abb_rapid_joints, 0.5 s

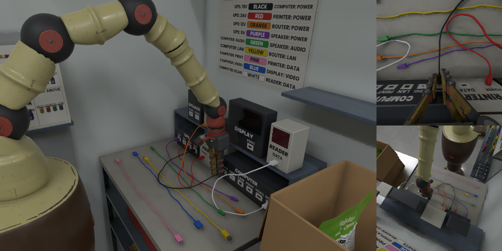R joints 2 38 28 78 0 30 -3, 699 -23 54, 11 0 -99, -1 100 0, 11. Torso joints 392. Base. Camera 85 -756 660, 50 77 -40, 84 -54 0
MoveAbsJ [2.1,38.0,27.7,78.4,0.3,29.5,-3.2], vmax, fine, tool0;
g_MoveTo 10.8;
Set_torso [391.6];
Set_base [0.0,0.0,0.0];

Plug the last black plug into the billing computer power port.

MoveAbsJ [2.0,40.6,26.4,75.1,0.3,31.3,-3.2], vmax, fine, tool0;
g_MoveTo 0.0;
Set_base [-0.1,0.0,0.0];
